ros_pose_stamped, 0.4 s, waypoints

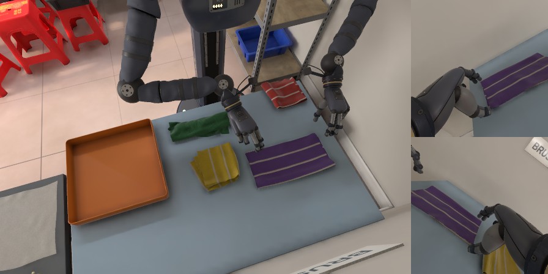R 511 -20 78, 38 17 -91, 91 12 40, 73, tips 15 3 125, 24 91 125, 6 91 126, -10 40 66, -21 40 59. L 528 246 77, 37 -26 -89, -92 5 -40, 73, tips 15 -3 124, 24 -91 126, 7 -91 125, -10 -40 66, -21 -39 60. Base. Camera 829 -262 847, -44 10 -89, 28 96 -3
right_pose: {position: {x: 0.5114, y: -0.0202, z: 0.0780}, orientation: {x: 0.634, y: 0.743, z: 0.194, w: 0.092}}
right_gripper: {position: 0.0732}
right_thumb: {thumb_x: 0.0148, thumb_y: 0.0027, thumb_z: 0.1246}
right_index: {index_x: 0.0236, index_y: 0.0906, index_z: 0.1255}
right_middle: {middle_x: 0.0064, middle_y: 0.0912, middle_z: 0.1256}
right_ring: {ring_x: -0.0100, ring_y: 0.0402, ring_z: 0.0659}
right_little: {little_x: -0.0211, little_y: 0.0396, little_z: 0.0591}
left_pose: {position: {x: 0.5284, y: 0.2463, z: 0.0768}, orientation: {x: -0.651, y: 0.722, z: -0.226, w: 0.055}}
left_gripper: {position: 0.0733}
left_thumb: {thumb_x: 0.0149, thumb_y: -0.0027, thumb_z: 0.1245}
left_index: {index_x: 0.0242, index_y: -0.0908, index_z: 0.1258}
left_middle: {middle_x: 0.0068, middle_y: -0.0911, middle_z: 0.1251}
left_ring: {ring_x: -0.0099, ring_y: -0.0405, ring_z: 0.0660}
left_little: {little_x: -0.0210, little_y: -0.0389, little_z: 0.0596}
base: {forward: 0.0000, left: 0.0000, turn_left: 0.000}

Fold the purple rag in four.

right_pose: {position: {x: 0.5290, y: 0.0122, z: 0.0884}, orientation: {x: 0.468, y: 0.877, z: 0.081, w: 0.074}}
right_gripper: {position: 0.0753}
right_thumb: {thumb_x: 0.0149, thumb_y: 0.0015, thumb_z: 0.1245}
right_index: {index_x: 0.0236, index_y: 0.0913, index_z: 0.1254}
right_middle: {middle_x: 0.0064, middle_y: 0.0920, middle_z: 0.1256}
right_little: {little_x: -0.0217, little_y: 0.0396, little_z: 0.0586}
left_pose: {position: {x: 0.5727, y: 0.2126, z: 0.0883}, orientation: {x: -0.502, y: 0.858, z: -0.093, w: 0.060}}
left_gripper: {position: 0.0747}
left_thumb: {thumb_x: 0.0150, thumb_y: -0.0013, thumb_z: 0.1243}
left_index: {index_x: 0.0242, index_y: -0.0914, index_z: 0.1257}
left_middle: {middle_x: 0.0067, middle_y: -0.0919, middle_z: 0.1250}
left_ring: {ring_x: -0.0100, ring_y: -0.0406, ring_z: 0.0660}
left_little: {little_x: -0.0207, little_y: -0.0388, little_z: 0.0597}
